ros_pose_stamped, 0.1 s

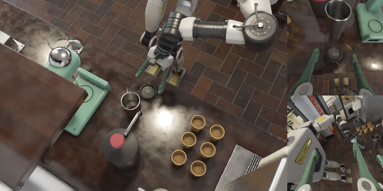R 387 -119 533, -24 87 -42, 94 10 -34, 124. L 534 203 97, 54 -9 -84, -17 -98 0, 112. Camera 971 507 1189, -31 -25 -92, -51 86 -6
right_pose: {position: {x: 0.3873, y: -0.1190, z: 0.5329}, orientation: {x: -0.629, y: -0.561, z: -0.239, w: 0.482}}
right_gripper: {position: 0.1240}
left_pose: {position: {x: 0.5336, y: 0.2030, z: 0.0974}, orientation: {x: 0.955, y: -0.084, z: 0.283, w: 0.024}}
left_gripper: {position: 0.1122}

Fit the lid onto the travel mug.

right_pose: {position: {x: 0.3877, y: -0.1189, z: 0.5329}, orientation: {x: -0.629, y: -0.561, z: -0.238, w: 0.482}}
left_pose: {position: {x: 0.5338, y: 0.2020, z: 0.0825}, orientation: {x: 0.956, y: -0.086, z: 0.280, w: 0.023}}
